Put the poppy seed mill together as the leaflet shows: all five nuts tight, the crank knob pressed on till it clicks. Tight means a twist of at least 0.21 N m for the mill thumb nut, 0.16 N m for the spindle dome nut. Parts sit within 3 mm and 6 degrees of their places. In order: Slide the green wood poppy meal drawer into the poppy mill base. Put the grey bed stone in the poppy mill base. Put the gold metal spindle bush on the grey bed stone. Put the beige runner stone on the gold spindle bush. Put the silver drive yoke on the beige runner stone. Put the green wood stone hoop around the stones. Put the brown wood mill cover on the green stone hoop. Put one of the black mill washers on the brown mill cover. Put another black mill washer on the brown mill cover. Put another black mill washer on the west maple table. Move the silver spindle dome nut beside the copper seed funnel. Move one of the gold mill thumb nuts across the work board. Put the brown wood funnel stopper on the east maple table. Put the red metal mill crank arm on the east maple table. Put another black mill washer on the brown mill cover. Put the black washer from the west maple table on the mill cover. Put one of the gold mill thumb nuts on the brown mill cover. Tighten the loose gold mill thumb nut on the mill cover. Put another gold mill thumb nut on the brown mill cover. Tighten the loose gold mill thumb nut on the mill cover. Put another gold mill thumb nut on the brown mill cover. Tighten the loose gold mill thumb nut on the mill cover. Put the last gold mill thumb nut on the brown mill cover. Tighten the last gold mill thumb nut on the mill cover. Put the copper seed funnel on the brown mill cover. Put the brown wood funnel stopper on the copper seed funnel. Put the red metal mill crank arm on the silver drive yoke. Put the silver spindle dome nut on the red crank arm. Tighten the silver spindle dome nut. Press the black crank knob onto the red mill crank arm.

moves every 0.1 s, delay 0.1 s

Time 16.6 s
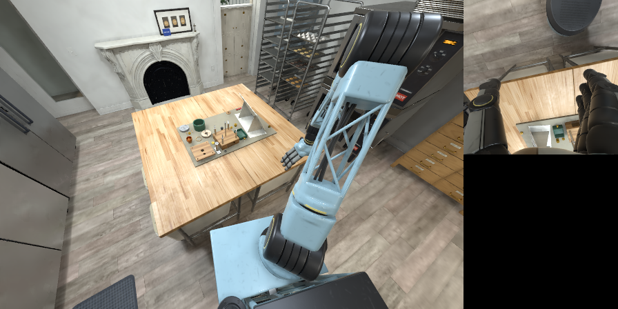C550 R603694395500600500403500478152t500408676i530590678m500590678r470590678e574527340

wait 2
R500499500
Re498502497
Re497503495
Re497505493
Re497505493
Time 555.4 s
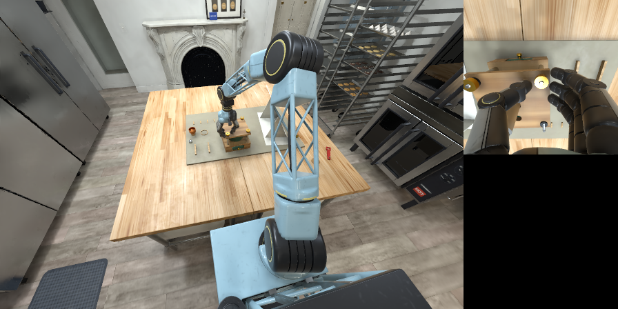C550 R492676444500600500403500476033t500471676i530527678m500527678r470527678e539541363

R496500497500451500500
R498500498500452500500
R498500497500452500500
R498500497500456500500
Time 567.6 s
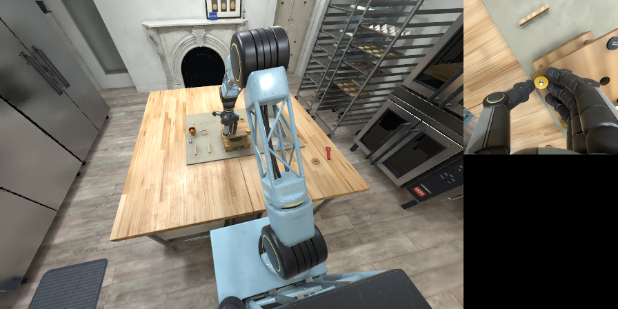C550 R495676441500600500530500595021t500478676i530518678m500522678r470520678e515536353

R500500500500501500500t500499499i500495500r500495500
Ri500495500r500494499
R500500500500502500500i500494500r500494500
R500500500500504500500i500494500r500495500
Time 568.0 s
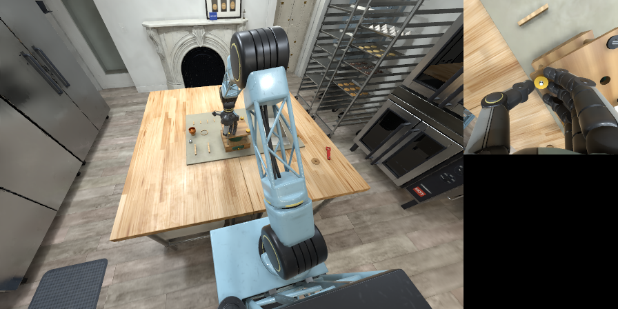C550 R495676441500600500531500595023t500476676i530512678m500522678r470514678e515536353

R500500499500509500500r500495500
R500499498500513500500i500499499m500499499r500499499
R499499498500516500500t500509497i500495497m500494498r500496498
R499500499500516500500t500520492i500489495m500488496r500491496
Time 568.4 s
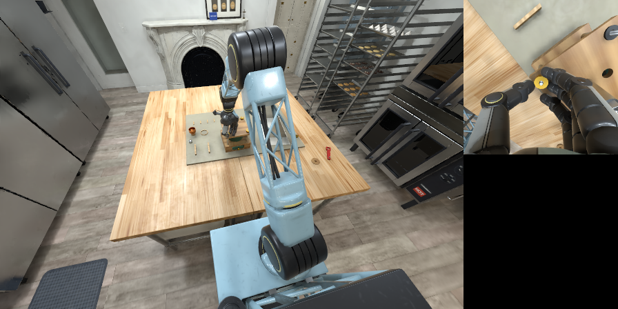C550 R495676440500600500545500589022t500477675i530508678m500522678r470510678e513536352

R500500499500514500500t500528487i500485493m500484494r500486494
R500500499500510500500t500525488m500484495r500489495
R500499500500506500500i500487494m500483494
Rt500523489m500482494
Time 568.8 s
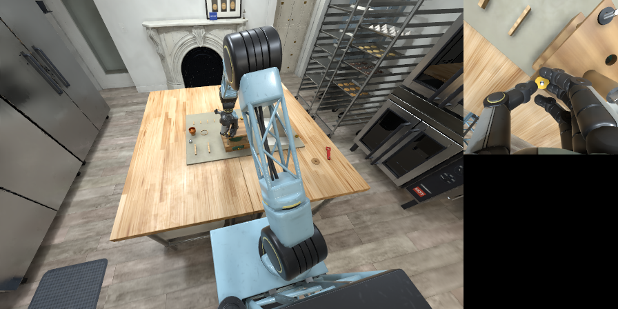C550 R495676440500600500560500580016t500482674i530505677m500521678r470497672e511536352

hold
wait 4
R500499501500505500500
R500499501500512500500
R499499500500520501500
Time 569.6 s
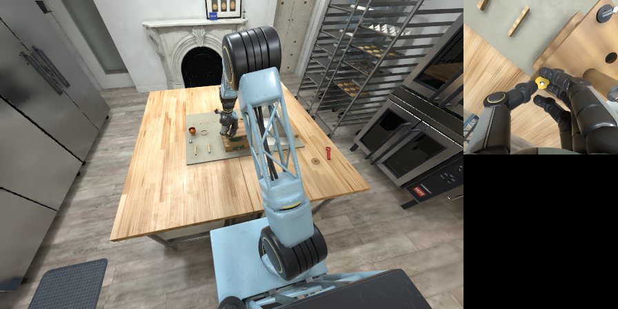C550 R494676440501600500563500577015t500482674i530505677m500521678r470496672e510536351

R499499500500525501500i500489495m500480493
R499499500500528500500
R499499501500528500500
R499499501500524500500
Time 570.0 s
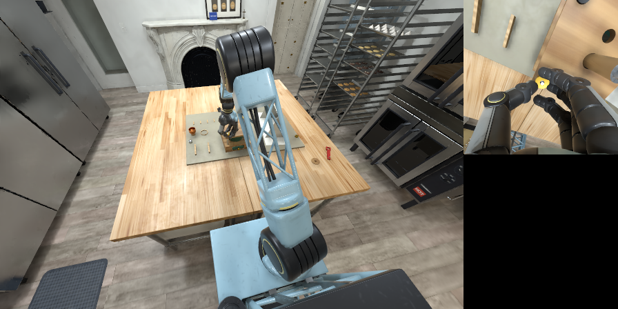C550 R494676439500600500585500553016t500483674i530503676m500521678r470496672e506536350

R500499501500518500500
R500499501500511500500
Ri500492496m500479492
hold
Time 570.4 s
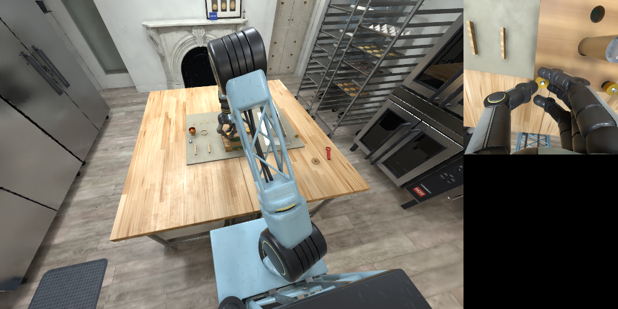C550 R493676439500600500596500530016t500483674i530502676m500522678r470496672e502537349

hold
hold
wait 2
R501499501500507500500
R500499501500513500500
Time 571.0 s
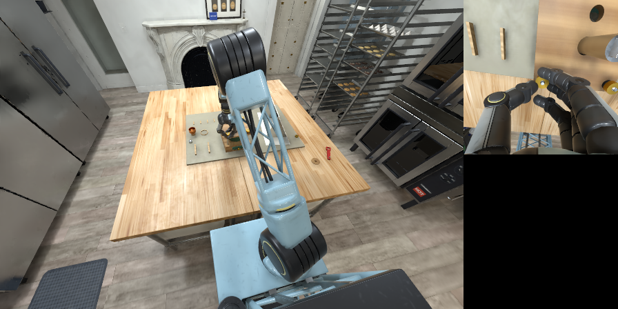C550 R493676439500600500596500528016t500483674i530502676m500522678r470496672e502537349

R500499501500518501500
R500499501500520501500t500521490i500493497m500478491
R501500502500517500500i500500501m500477490
R501500502500513500500
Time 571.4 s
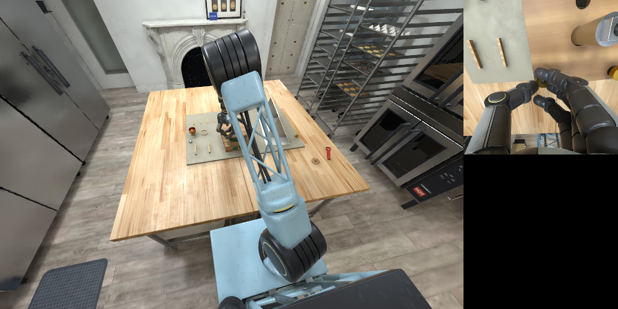C550 R492676439500600500600500505014t500484673i530497673m500521678r470496672e499537348

R502500502500508500500i500503502
hold
hold
Ri500505502m500476490
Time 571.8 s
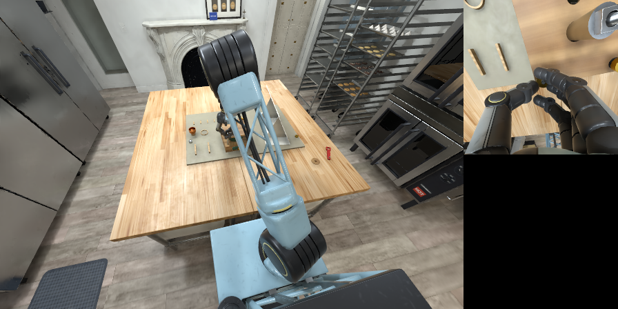C550 R492676439500600500600500497014t500485673i530496673m500521678r470496672e498538348

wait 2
Rt500510496i500503502m500487496
Rt500499500i500500501m500499500
R503500502500499500500i500501500m500501500r500501500
R503501502i500502500
R503501501500496500500t500501499i500503500m500500499r500502500
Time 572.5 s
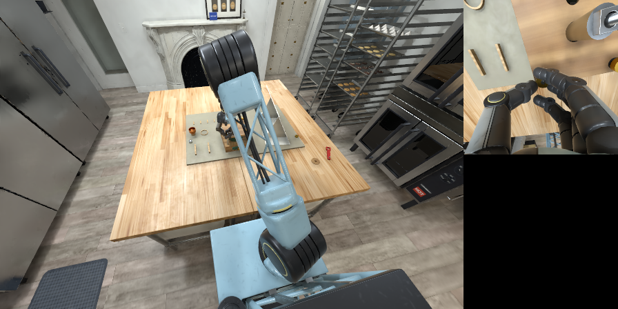C550 R492676439500600500600500497018t500482674i530495673m500523679r470496671e498538348

R503500501500493500500t500501499i500504501m500501499r500502500
R504500501500488500500t500497500i500509502m500504500r500506501
R504500500500482500500t500490501i500517504m500508500r500518505
R504501500500469500500t500486501i500527505m500510500r500522505
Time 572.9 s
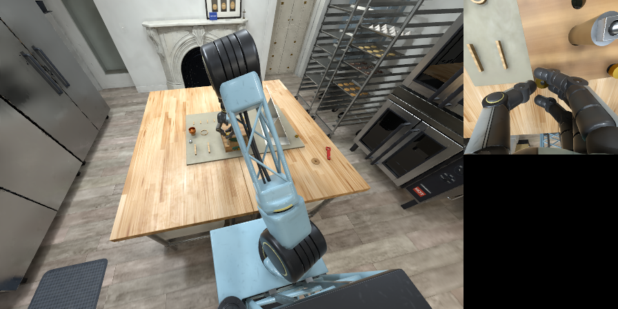C550 R493676439500600500600500507022t500480674i530497672m500525678r470499672e499537348

R505501500500457500500t500485501i500535504m500505500r500521504
R505500502500451500500t500494501i500531503m500501500r500514503
R504499503500450501500t500500501i500511501m500498500
R503500503500453501500t500504501i500497501m500497500r500504501e526498509
